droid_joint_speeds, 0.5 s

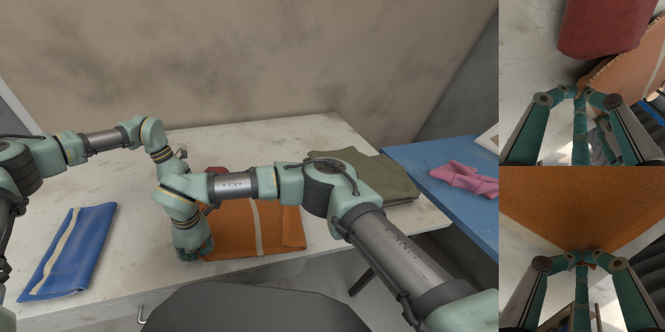R joints 78 -13 -95 88 -135 106 40, 358 174 797, 0 0 -100, -88 -48 0, 5, tips 0 -10 147, 8 5 147, -10 6 147. L joints 85 45 -100 79 -91 89 -62, 516 244 816, -20 -38 -90, 48 -84 25, 0, tips 0 3 148, 8 -10 147, -3 -5 147. Torso joints 302. Base. Head 6 42. Camera 109 11 1344, 74 8 -67, 10 -99 0

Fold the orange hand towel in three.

[0.07, 0.10, 0.12, 0.16, -0.02, 0.11, 0.29, 0.77, 0.000, 0.000, 0.000, 0.000, 0.000, 0.000, 0.000, 0.000, 0.000, 0.16, -0.09, -0.04, 0.01, -0.08, 0.14, 0.37, 0.70, 0.000, 0.000, 0.000, 0.000, 0.000, 0.000, 0.000, 0.000, 0.000, 0.000, 0.000, 0.000, 0.000, 0.00, 0.00]
